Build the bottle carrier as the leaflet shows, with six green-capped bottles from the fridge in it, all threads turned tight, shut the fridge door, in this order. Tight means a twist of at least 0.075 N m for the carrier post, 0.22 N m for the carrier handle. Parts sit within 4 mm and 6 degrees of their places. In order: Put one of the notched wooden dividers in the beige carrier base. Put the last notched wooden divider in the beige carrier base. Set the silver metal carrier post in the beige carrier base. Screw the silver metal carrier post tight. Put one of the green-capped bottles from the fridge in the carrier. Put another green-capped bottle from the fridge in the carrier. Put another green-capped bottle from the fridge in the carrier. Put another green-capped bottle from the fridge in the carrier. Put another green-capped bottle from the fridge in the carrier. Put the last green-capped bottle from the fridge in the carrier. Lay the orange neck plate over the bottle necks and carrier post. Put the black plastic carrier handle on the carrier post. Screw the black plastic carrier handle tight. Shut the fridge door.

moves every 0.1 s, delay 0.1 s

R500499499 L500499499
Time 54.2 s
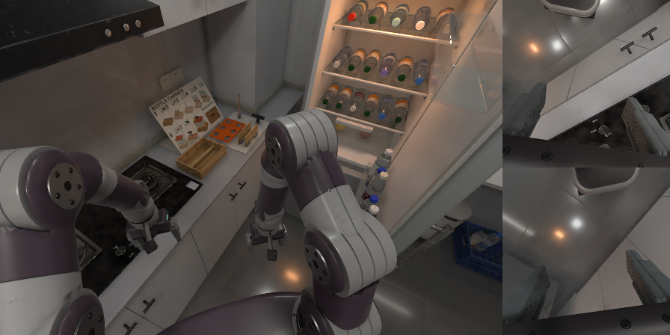C546 R509683333500600500403500474094e515557317 L429663329500600501403500474094e436549289 E484547

B502499503
B506496511
B512493523
B519490534
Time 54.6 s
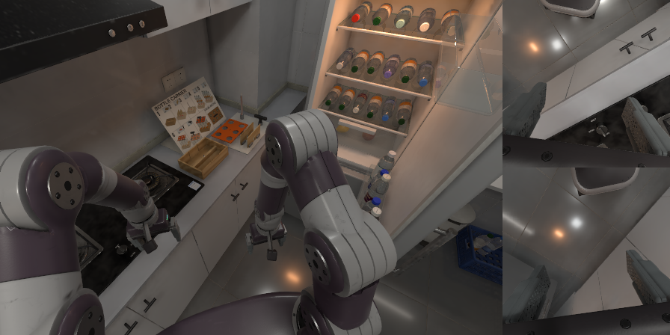C546 R509683334500600500403500474094e516557317 L429663329500600501403500474094e437549290 E484547

B525487544
B530484554
B535482562
B539480568
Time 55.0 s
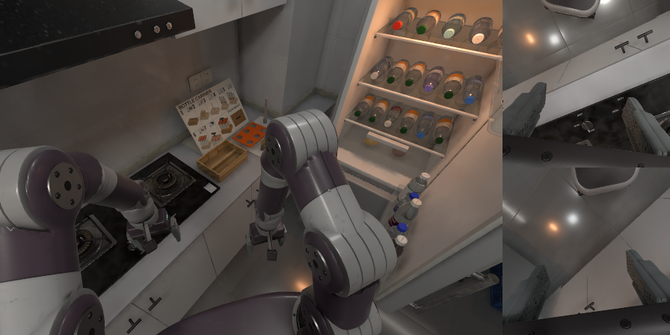C546 R509683333500600500403500474094e516557315 L429663329500600501403500474094e436549288 E484547

B541479573
R500500500 L500500500 B543479577
B544479578
B544478578
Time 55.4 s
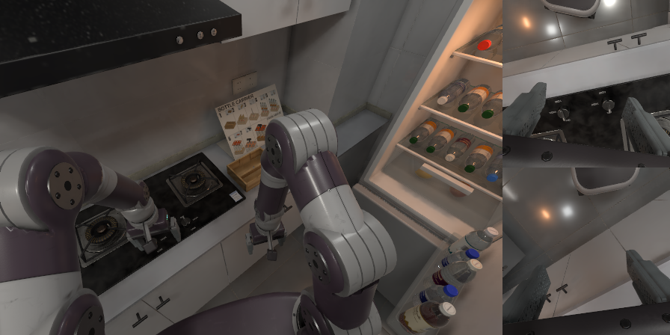C546 R509683333500600500403500474094e516557314 L429663329500600501403500474094e436549288 E484547

B543479576
B541480572
B538481567
B534482561
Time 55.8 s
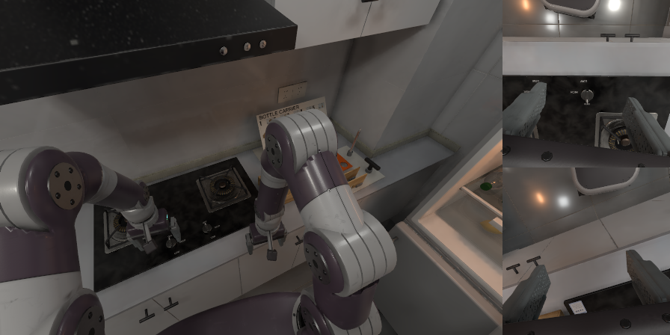C547 R509683333500600499403500474094e516557314 L429663329500600501403500474094e436549287 E484547

B529485552
B523488542
B518490532
B512493521
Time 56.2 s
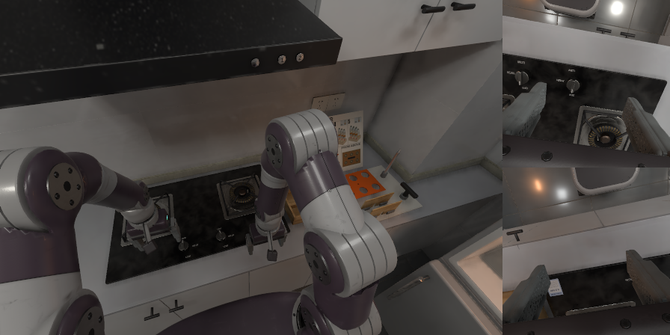C547 R509683332500600499403500474094e516557315 L429663328500600501403500474094e436549287 E484547

B505497510
B501496502
B500490500
B500481500
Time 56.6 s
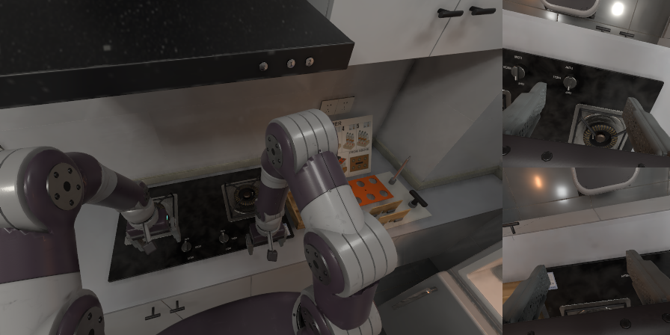C546 R509683333500600500403500474094e516557317 L430663329500600501403500474094e437549288 E484547

B500471500
B501462500
B502455500
B502449500
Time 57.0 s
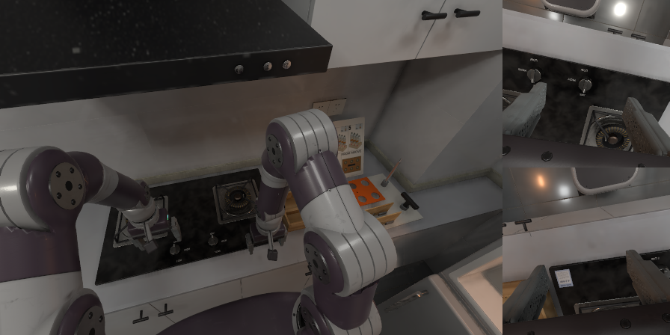C546 R510683333500600500403500474094e514557317 L430663329500600501403500474094e435549288 E484547

B501443501
B501439501
B502435500
B502432500
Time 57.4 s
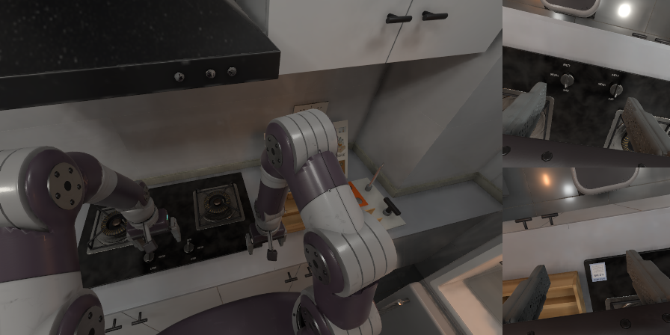C546 R509683333500600500403500474094e513557317 L430663329500600501403500474094e433549288 E484547

B502430501
B502430501
B502431500
B501433500
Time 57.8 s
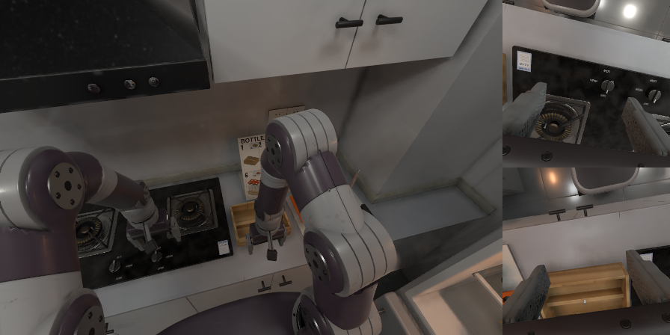C546 R509683333500600500403500474094e511557316 L429663329500600501403500474094e432549287 E484547

B501436501
B501440501
B502446500
B502453500
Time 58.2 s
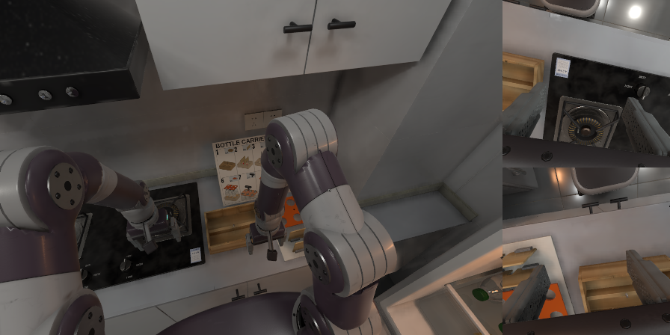C546 R509683333500600500403500474094e512557316 L429663329500600501403500474094e433549288 E484547

B501460501
B500467501
B500475500
B501484500
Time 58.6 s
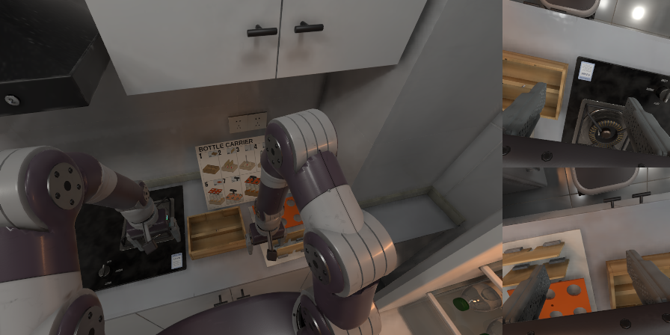C547 R508683333500600500403500474094e513557316 L429663329500600501403500474094e434549288 E484547

hold
hold
hold
hold
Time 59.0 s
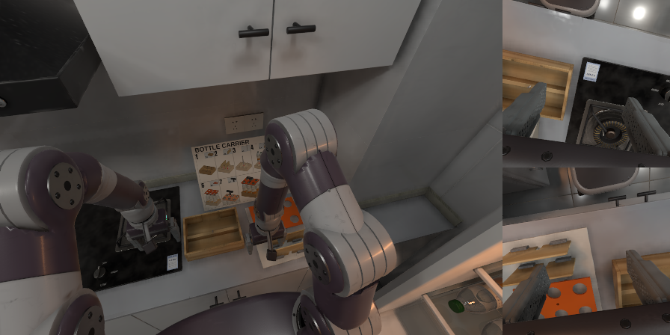C546 R509683333500600500403500474094e515557317 L429663329500600501403500474094e436549288 E484547

hold
hold
hold
hold
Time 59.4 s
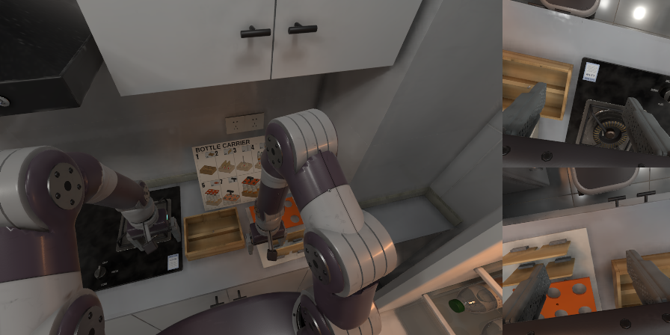C546 R509683333500600500403500474094e515557317 L429663329500600501403500474094e436549289 E484547

hold
hold
R502500500500504500500 L499501501502504501500
R504501501500509500495 L498502503505507502500
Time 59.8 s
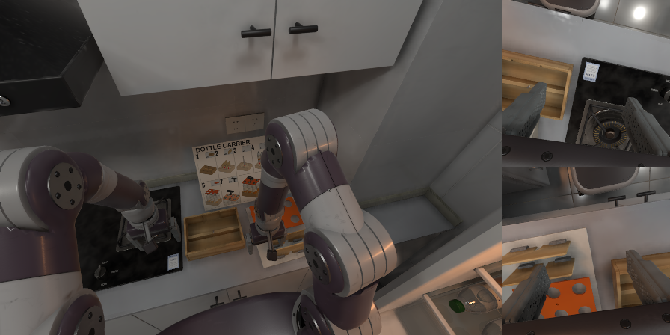C546 R509683333500600500403500475094e515557317 L429663329500600501403500475094e436549289 E484547

R506502501500514500500 L497504505508511503500
R507503502500518500491 L496505506510515504500
R507504503500521500500 L495506507512518505500
R508505503500524500496 L494507509514521506500
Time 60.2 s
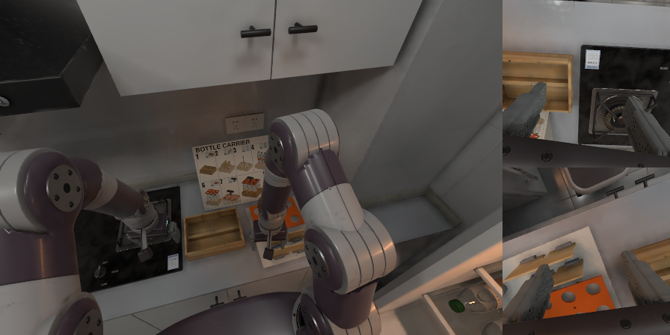C546 R511684334500600499400500498085e517558319 L428666332496599514400497493094e436550288 E484547

R509505503501526500500 L492508511515524509500
R510505504501526500495 L491507512515527511500
R510505504500526500500 L491506512515528511500
R510504504500526500496 L490504512515529512500
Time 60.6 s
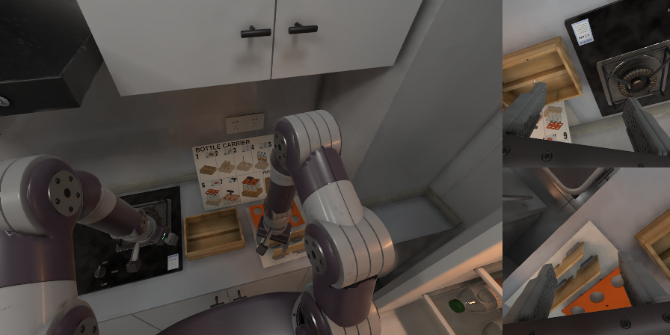C546 R515687336500600500407500536076e519560322 L424669337493593537406482528094e435552288 E484547

R509504503500525500500 L490504512515529511500
R509505503500526500496 L489503512515530511500
R509505503500526500500 L489502511514530511500
R509505504501526500496 L489501511514530510500
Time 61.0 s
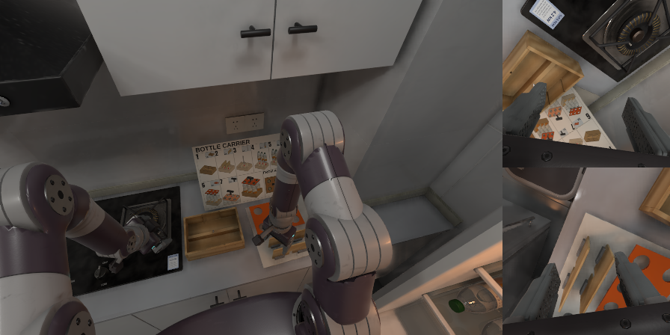C546 R519689338499600499428500569068e522562325 L420671343500581558431458559094e428557290 E484547

R509505503501525499500 L489500510514529510500
R509504503500523499497 L489500509514529511500
R508504502500520500500 L489499508515529511500
R507503502500517500500 L490499507515529511500
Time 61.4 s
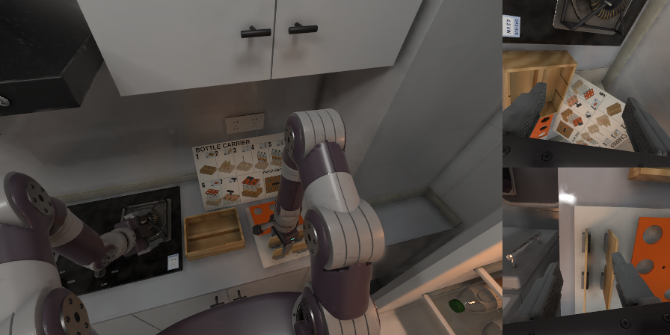C546 R523691340500600500457500590061e524564329 L415672348517569570470436571094e416564291 E484547

R505502500500513500500 L489499506515528511500
R503502499500509500500 L489499506516528512500
R502501500 L489499506517528512500
L489499505517527512500
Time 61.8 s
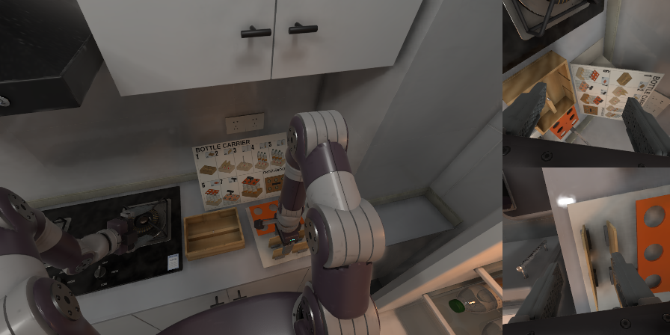C546 R525692341500600500474500597061e526565331 L410671351537557573512419557094e405572291 E484547

L489499504517526512500
L489499503517524512500
L491499502516521511500
L492499502514519510500
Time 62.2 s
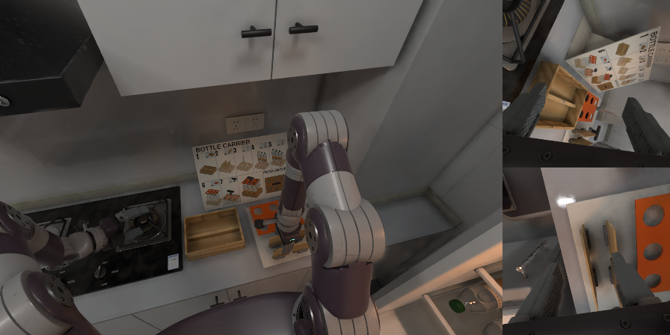C546 R525692341500600500474500596061e527565331 L405671353555547569543413524094e396581292 E484547

L493499501511515508500
L494499501509512506500
L497499500507509505500
L498499500505506504500
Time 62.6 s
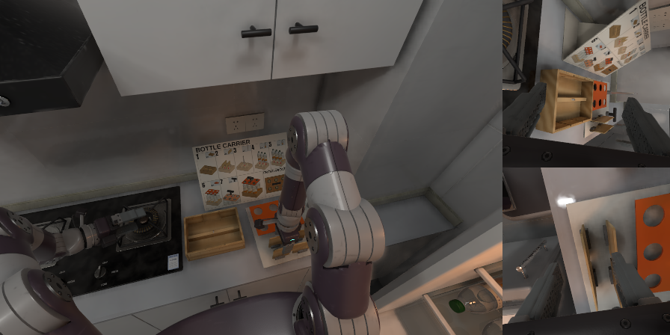C546 R525692341500600500474500596061e527565331 L402671353565543562556417499094e392587293 E484547

L499499500503503502500
hold
hold
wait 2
L501498499
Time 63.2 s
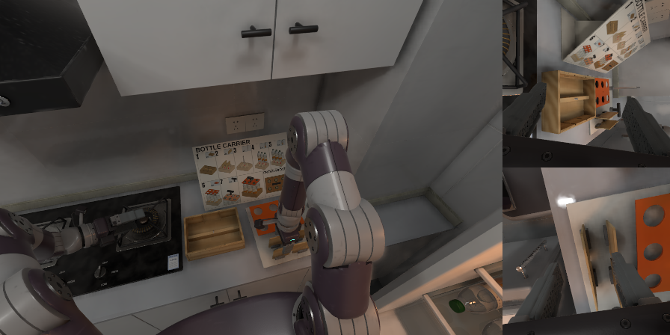C546 R525692341500600500474500596061e527565331 L402671354567543561558418494094e391589293 E484547

R501499498 L502498499
L502498499
hold
hold
hold
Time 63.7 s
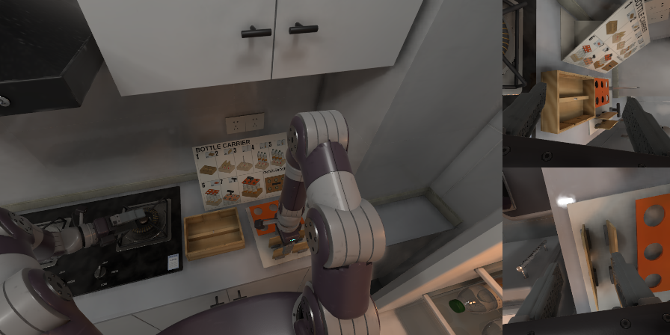C546 R525692340500600500474500596061e527565330 L402671354566543561558418494094e391588293 E484547

R510505501501500500486
R519511504501500500469
R525517505
R526520505500500500496
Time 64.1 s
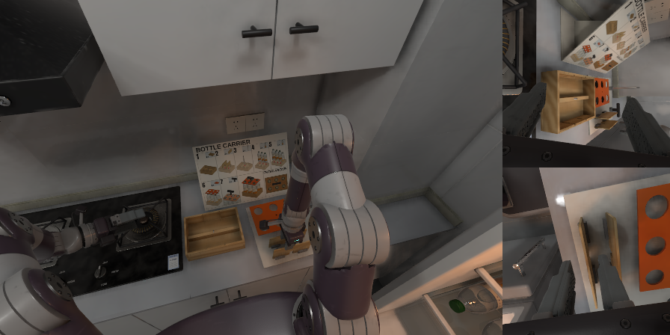C546 R530695342500600500473500596030e530568331 L402671354567543561557418494094e391588293 E484547

R520523503 L501499499
R511525501
R504526499
R501525499
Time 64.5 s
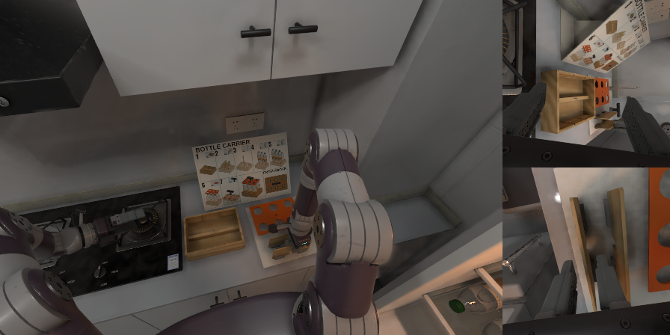C546 R537706343500600500474500596026e536578334 L402671353566543561558418494094e391588293 E484547

R500522499
R500517499
R501510499
hold
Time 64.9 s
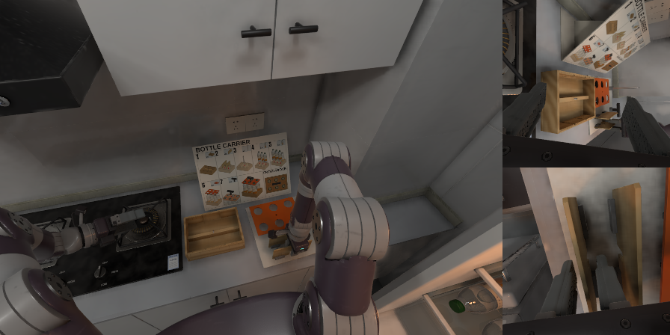C546 R537715343500600500473500596026e537587336 L402671353566543561558418494094e391588293 E484547

hold
R500498499501500500474
hold
hold
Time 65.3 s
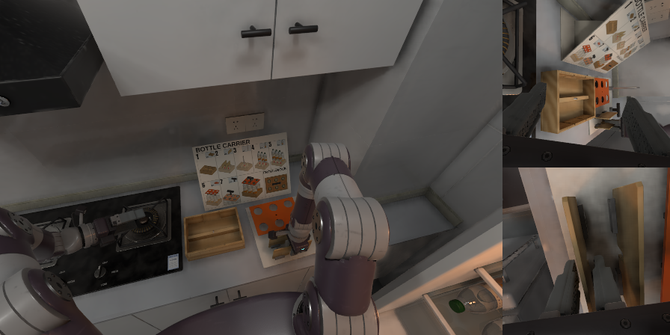C546 R537715343500600501474499596008e537588336 L402671353566543561558418494094e391588293 E484547

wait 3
R501497499 L501497499
R501491499e499492493 L501490499e499491501
R500483500e499484492 L501482499e500484500
R500481499e499482497 L500480499e501483499
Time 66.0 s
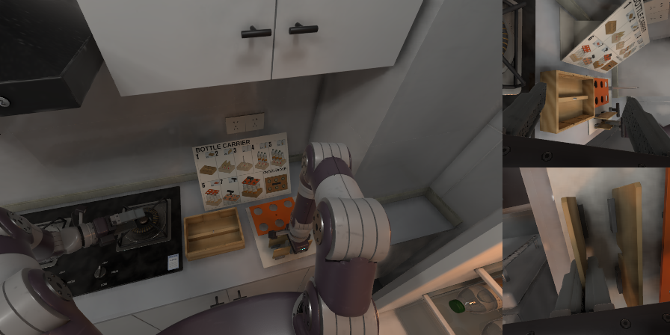C547 R537714343500600501473499596007e537587334 L402670353566543561558418494094e391587293 E484547

R501484499e500485500 L501484499e500486500
R501485500e500485500 L501485499e500486500
R500485500e499486501 L501485499e500487500
R500486499e499486501 L500485499e500487500
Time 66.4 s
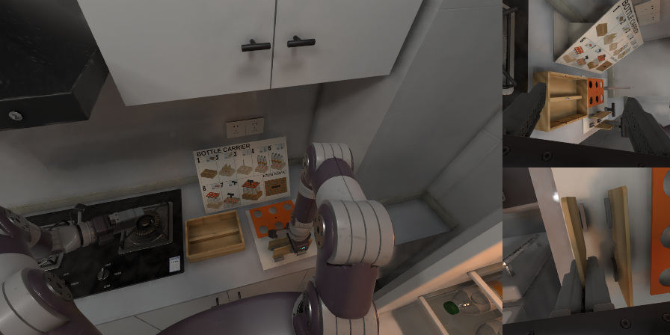C546 R537713343500600501474499596007e537586334 L402669353566543561558418494094e391586293 E484547

R501487499e500487500 L500486499e499488501
R501487499e500488500 L501487499e499488501
R501490499e499490501 L501490499e499491501
Re499496502 Le499496502
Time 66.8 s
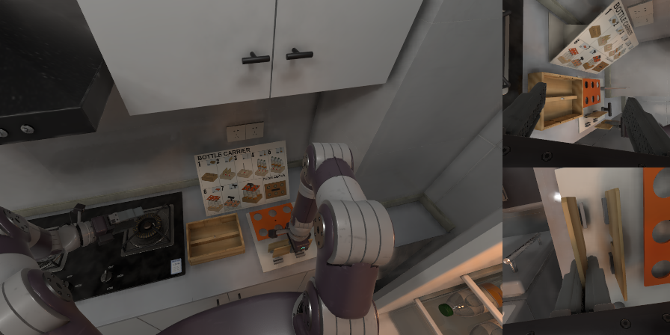C546 R537713343500600501474499596007e537586333 L402669353566543561558418494094e391586293 E484547

hold
hold
R500499499
hold
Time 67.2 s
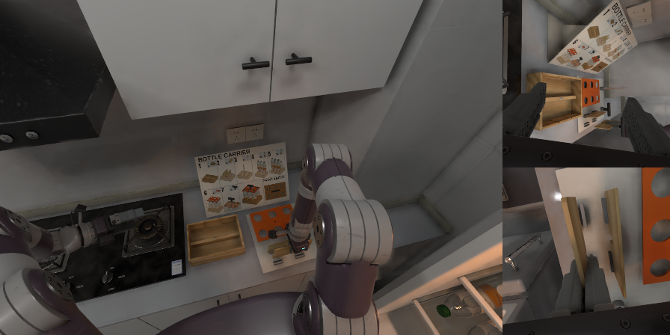C546 R537714343500600501474499596007e537587334 L402670353566543561558418494094e391587293 E484547

R500492499
R501480499
R498472499500499500500
R492469500499496500500
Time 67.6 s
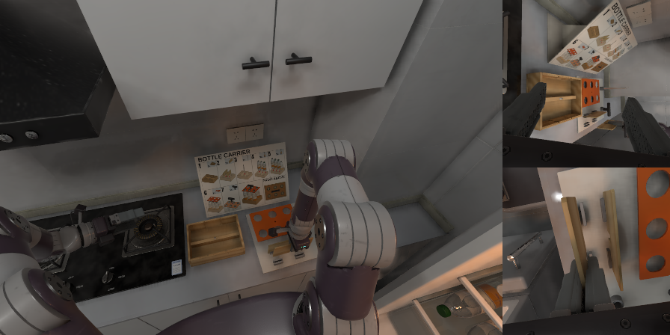C546 R537708343500600501473499596007e537583333 L402670353566543561558418494094e391587293 E484547

R479476503499490500500
R463491507499481500500
R451502509500476500500e463506498 Le499500500
R447505511500474500500
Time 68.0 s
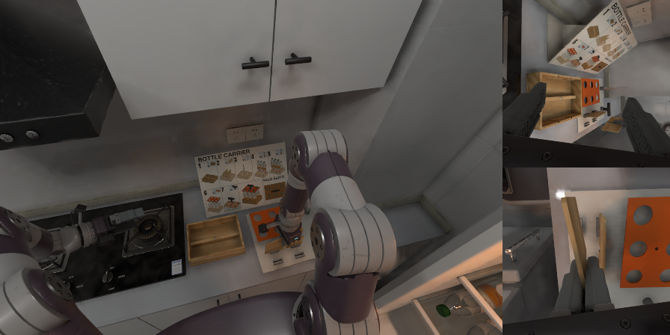C546 R525701346500600500455500589007e529575330 L402669354566543561558418494094e391587293 E484547

R447505510500474501500
R447505510500473501500
R447505510500473501500
R447505510500474501500
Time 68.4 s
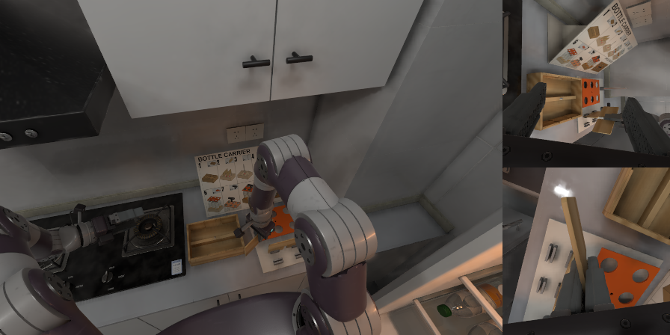C546 R503703351501600500424501565007e513579329 L402669353566543561558418494094e391586293 E484547

R447505510500474501500
R447505511500473501500
R447505511500473501500
R448506510500474501500
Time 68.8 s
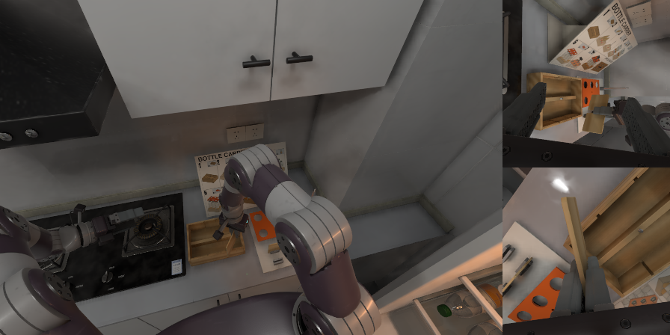C546 R480706356501600500405501531007e499585328 L402669353566543561558418494094e391586293 E484547

R451505509500476501500
R456504508500478501500
R464505508500481501500
R473507507500485501500
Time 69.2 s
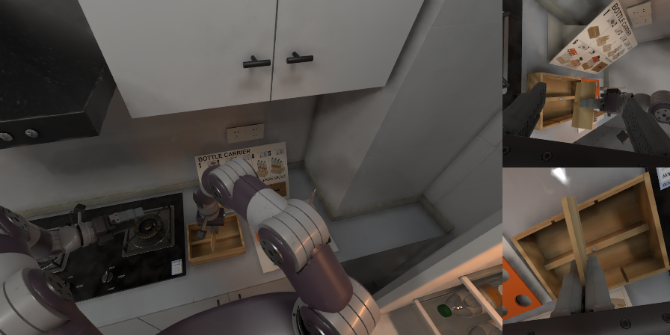C546 R460708360501600500400501497007e489594327 L402669353566543561558418494094e391586293 E484547

R481509506500488501500
R487511506500491501500
R493509504501494501500
R497504502
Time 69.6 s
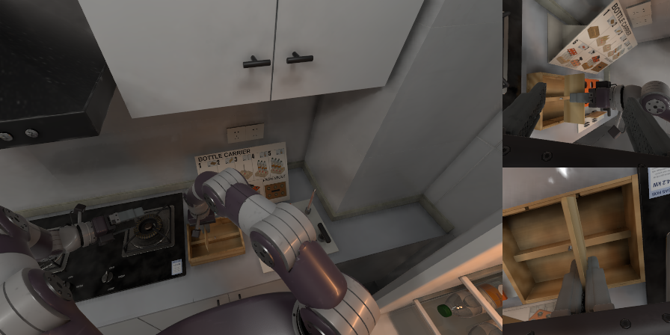C546 R452712363500600499402500481007e484602328 L402669353566543561558418494094e391586293 E484547

hold
hold
hold
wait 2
R502498499
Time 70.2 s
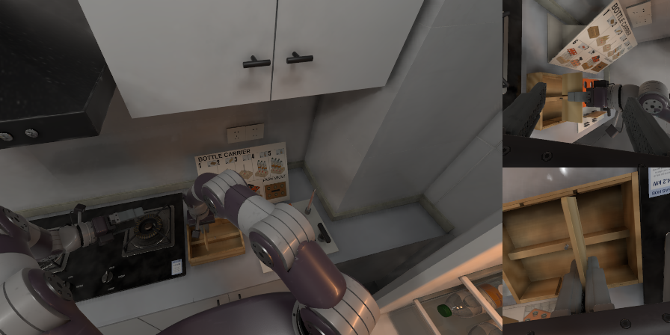C546 R451713363500600500402500479007e484604328 L402669353567543561558418494094e391586293 E484547

hold
hold
hold
R504498494500501500500
R506496490500502500500
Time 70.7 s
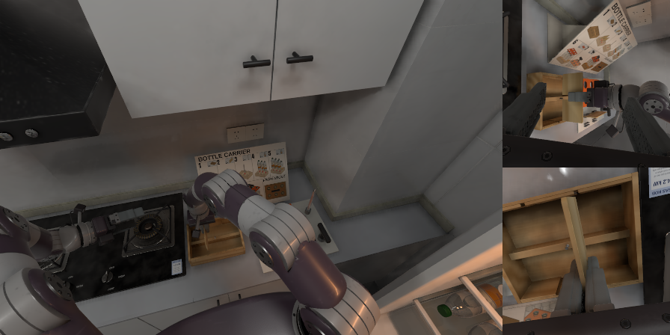C546 R452713363500600500402500479007e484603328 L402669353567543561558418494094e391586293 E484547

R503498492
R500502497499498500500
R499503500
hold
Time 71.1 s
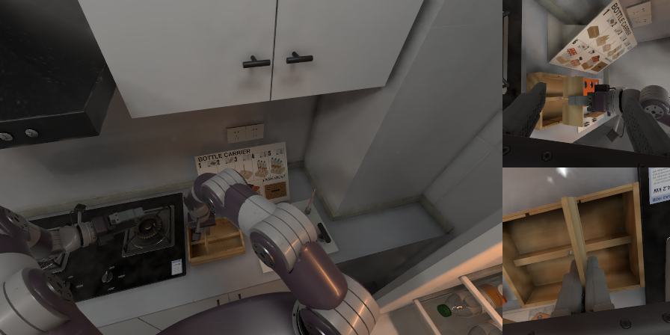C546 R452713361500600500402500480007e484602327 L402669353567543561558418494094e391586293 E484547

hold
R501498499
hold
hold
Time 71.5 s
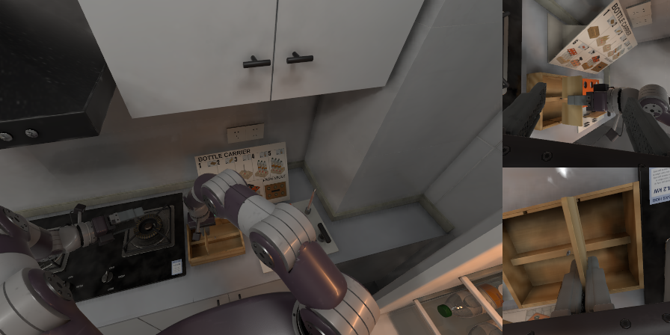C546 R452713361500600499402500479007e484603327 L402669353567543561558418494094e391586293 E484547

R498501500501498501500
R496504501501497501500
R497504501
R499502500
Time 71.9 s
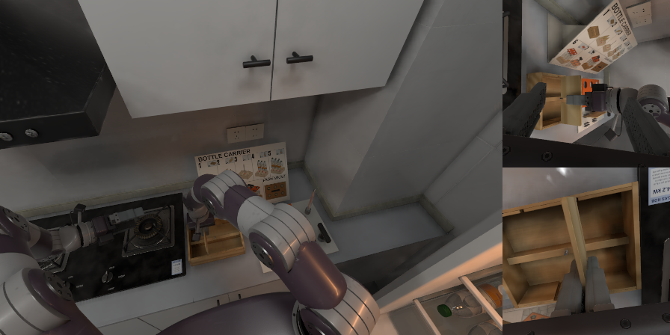C546 R451714361499600500403499477007e483604327 L402669353566543561558418494094e391586293 E484547

R501503499
R502503499
R502503499
R501504499
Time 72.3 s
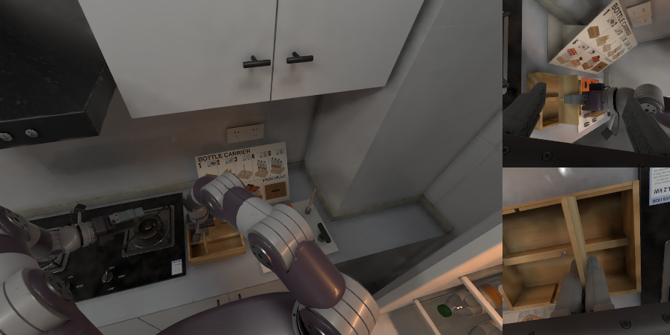C546 R451716361499600500403499477007e483605328 L402669353566543561558418494094e391586293 E484547

hold
hold
hold
R502499499
R502494499
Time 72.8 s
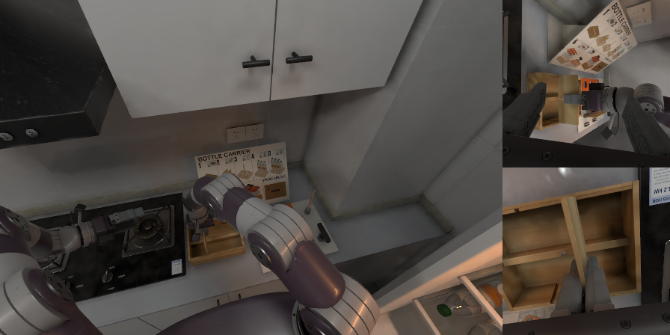C546 R450716362499600500403499477007e483606328 L402669354567543561558418494094e391586294 E484547

R505489498501502500500
R508488495500504500500
R505493497
R501500500500500500500
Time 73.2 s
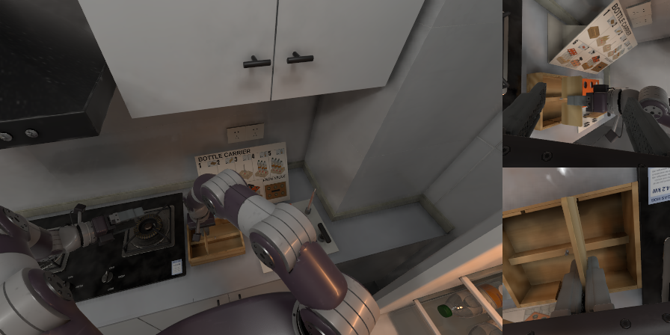C547 R452713360499600501402499480007e484601327 L402669353567543561557418494094e391586293 E484547

hold
hold
hold
R501499499
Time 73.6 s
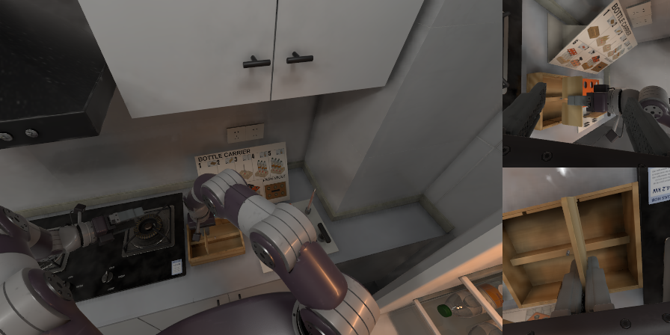C546 R452713361499600500402499479007e484602327 L402669353567543561557418494094e391586293 E484547

hold
R500500500500499500500
R499502501500498500500
R498503501500498500500
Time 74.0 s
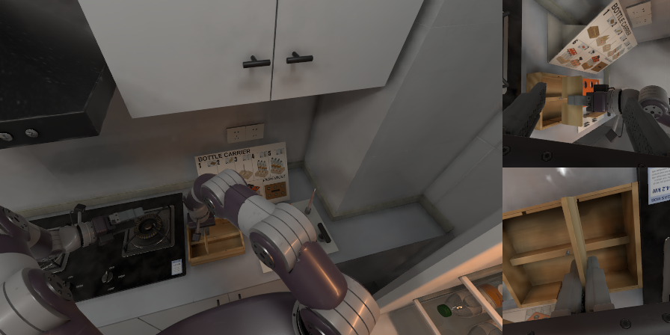C546 R452713361499600501402499479007e483602327 L402669353566543561558418494094e391586293 E484547

R498502501500498500500
R499501501
R501502500
R502503499
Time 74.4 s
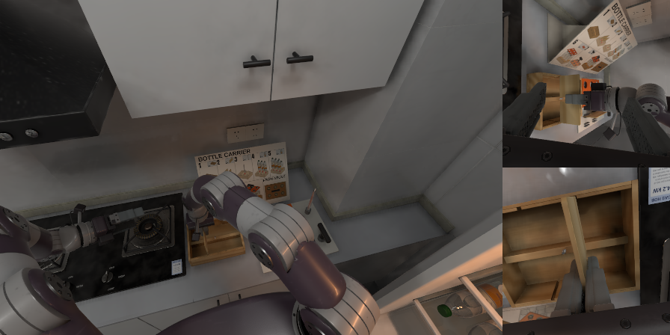C546 R451715362500600500403500476007e483604327 L402669353566543561558418494094e391586293 E484547

R501504499
R501504499
R501503499
hold
